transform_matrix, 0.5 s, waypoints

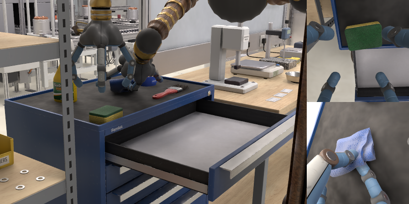R 672 -111 1014, 64 -43 -63, -52 35 -78, 3, tips 0 -13 180, 123 0 175, -4 10 178, -116 0 177. L 533 179 1084, 0 1 -100, 67 -74 -1, 115, tips 0 67 179, 67 0 179, 0 -67 179, -67 0 179. Camera -304 1051 1356, 57 -77 -27, -80 -60 1
right matrix: -0.557 -0.523 0.645 0.672 -0.830 0.352 -0.433 -0.111 0.000 -0.776 -0.630 1.014; gripper: 0.003; thumb: 0.000 -0.013 0.180; index: 0.123 0.000 0.175; middle: -0.004 0.010 0.178; ring: -0.116 0.000 0.177
left matrix: 0.740 0.673 -0.003 0.533 0.673 -0.740 0.007 0.179 0.002 -0.007 -1.000 1.084; gripper: 0.115; thumb: 0.000 0.067 0.179; index: 0.067 0.000 0.179; middle: 0.000 -0.067 0.179; ring: -0.067 0.000 0.179

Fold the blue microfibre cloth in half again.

right matrix: -0.423 -0.550 0.720 0.680 -0.906 0.257 -0.336 -0.100 0.000 -0.795 -0.607 1.019; gripper: 0.000; thumb: 0.000 0.020 0.156; index: 0.129 0.000 0.170; middle: 0.000 -0.031 0.144; ring: -0.115 0.000 0.177
left matrix: 0.740 0.673 -0.003 0.533 0.673 -0.740 0.006 0.178 0.002 -0.007 -1.000 1.085; ring: -0.068 0.000 0.179
